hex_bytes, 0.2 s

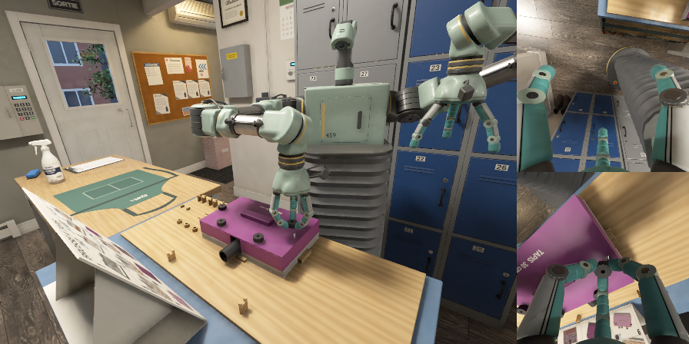R 61 330 528, -1 100 1, -24 0 -97, 19, tips 0 -17 146, 15 9 146, -15 9 146. L 452 159 569, 0 100 0, -100 0 4, 142, tips 0 82 147, 71 -41 147, -71 -41 147. Base. Camera 445, -2 34 94, 100 7 0

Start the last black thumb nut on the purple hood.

8118148137F880D7D2F87800800800800800800800800800800800800800800800000800800800800800800800800800800800800
